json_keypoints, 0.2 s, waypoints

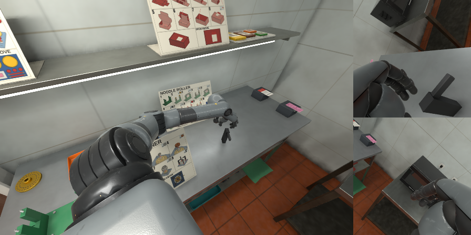R 511 -331 585, 0 0 -100, 100 0 0, 96, tips 17 -13 122, 29 106 123, 6 107 125, -18 107 121. L 684 361 164, 16 21 -96, -75 67 2, 47, tips 17 -15 124, 26 -78 125, 6 -78 125, -13 -40 66. Base. Head 54 43. Camera 99 66 767, 42 60 -68, 81 -58 0
{"right": {"points": [511.3, -331.2, 705.4, 453.2, -331.2, 585.5, 569.2, -331.0, 585.4], "thumb": [16.8, -12.7, 121.9], "index": [29.1, 106.0, 123.5], "middle": [5.6, 107.0, 124.6], "ring": [-18.0, 106.8, 121.1]}, "left": {"points": [664.7, 335.8, 280.1, 659.4, 383.0, 164.9, 709.4, 338.4, 163.9], "thumb": [16.5, -14.7, 123.6], "index": [26.4, -78.0, 124.6], "middle": [5.6, -78.5, 124.7], "ring": [-13.1, -40.4, 65.7]}, "base": [0.0, 0.0, 0.000], "head": [0.951, 0.749]}

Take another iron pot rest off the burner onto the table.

{"right": {"points": [510.2, -329.5, 705.8, 452.2, -329.6, 585.8, 568.2, -329.5, 585.8]}, "left": {"points": [595.7, 404.2, 291.3, 600.4, 450.7, 175.7, 633.5, 391.5, 173.1], "thumb": [16.6, -14.1, 123.5], "index": [26.4, -78.5, 124.6], "middle": [5.6, -78.8, 124.7], "ring": [-13.2, -40.4, 66.3]}, "base": [-0.3, 0.0, 0.001]}
